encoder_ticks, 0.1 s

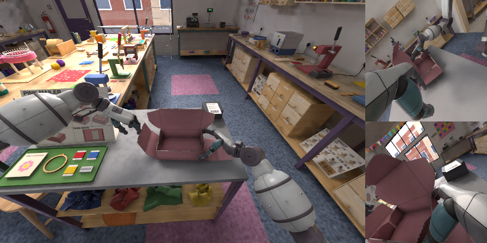R joints 26 30 -14 112 68 -43 38, 647 -86 44, 3 91 -42, 100 -3 0, 119, tips 22 -24 145, 31 140 144, 7 140 149. L joints 79 60 -59 100 107 -68 -67, 672 256 107, 13 -7 -99, 7 100 -6, 28, tips 22 -25 154, 22 -92 155, 9 -54 92. Torso joints 482. Base. Head 0 42. Camera 198 0 603, 74 0 -67, 0 -100 0
2347,2393,1894,3327,2820,1556,2475,119,22,-24,145,31,140,144,7,140,149,2942,2729,1379,3184,3263,1276,1288,28,22,-25,154,22,-92,155,9,-54,92,482,0,0,2048,2048,2526

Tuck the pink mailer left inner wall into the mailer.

2349,2394,1892,3324,2822,1550,2479,119,22,-2,151,29,125,149,6,127,151,2941,2727,1378,3182,3257,1278,1289,27,22,-25,154,21,-92,154,9,-54,92,482,0,0,2048,2047,2526
